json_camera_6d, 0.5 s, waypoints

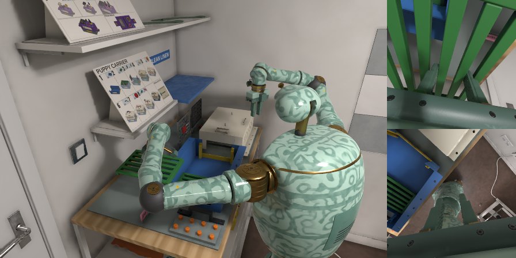R 315 -80 1330, 1 90 44, 84 -25 49, 29. L -196 174 1130, -30 77 57, -34 47 -81, 47. Base. Camera 1728, -1 -89 -45
{"right": {"position": [0.315, -0.080, 1.330], "rotation": [-0.548, -0.366, 0.752, 0.836, -0.250, 0.488], "gripper": 0.029}, "left": {"position": [-0.196, 0.174, 1.130], "rotation": [0.892, 0.435, -0.123, -0.342, 0.473, -0.812], "gripper": 0.047}, "base": [0.000, 0.000, 0.000]}

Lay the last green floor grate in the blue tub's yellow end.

{"right": {"position": [0.315, -0.080, 1.330], "rotation": [-0.548, -0.367, 0.752, 0.836, -0.249, 0.488], "gripper": 0.029}, "left": {"position": [-0.033, 0.119, 1.226], "rotation": [0.888, 0.439, -0.136, -0.345, 0.439, -0.830], "gripper": 0.037}, "base": [0.000, 0.000, 0.000]}
